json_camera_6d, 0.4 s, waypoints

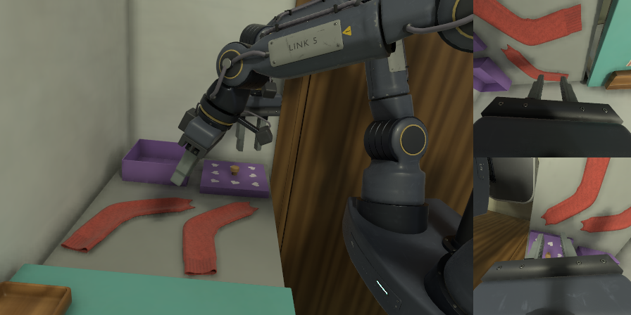R 28 -29 831, -9 92 37, -94 4 -34, 33. L -97 28 669, -49 76 42, -26 34 -91, 33. Base. Camera 445, 10 -92 -37
{"right": {"position": [0.028, -0.029, 0.831], "rotation": [0.328, 0.379, -0.865, -0.940, 0.041, -0.338], "gripper": 0.033}, "left": {"position": [-0.097, 0.028, 0.669], "rotation": [0.833, 0.552, -0.030, -0.257, 0.339, -0.905], "gripper": 0.033}, "base": [0.000, 0.000, 0.000]}

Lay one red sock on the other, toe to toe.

{"right": {"position": [0.030, -0.029, 0.831], "rotation": [0.328, 0.380, -0.865, -0.940, 0.040, -0.339], "gripper": 0.033}, "left": {"position": [-0.096, 0.027, 0.669], "rotation": [0.832, 0.554, -0.029, -0.257, 0.338, -0.905], "gripper": 0.033}, "base": [0.036, -0.010, 0.000]}
